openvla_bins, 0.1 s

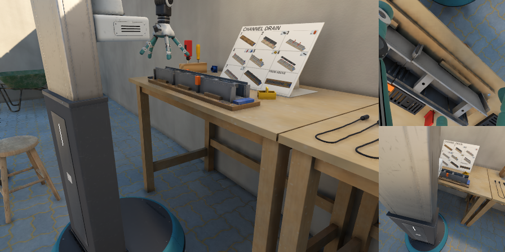R -127 -342 1223, -3 96 28, -35 -27 90, 158, tips 0 -90 147, 113 -37 129, 52 72 147, -53 73 147, -113 -37 129. Base. Camera 1100, -1 -94 -34

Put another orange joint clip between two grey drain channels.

111 126 132 121 130 134 255 128 128 128 128 128 128 128 128 128 128 128 128 128 128 128 128 128 128
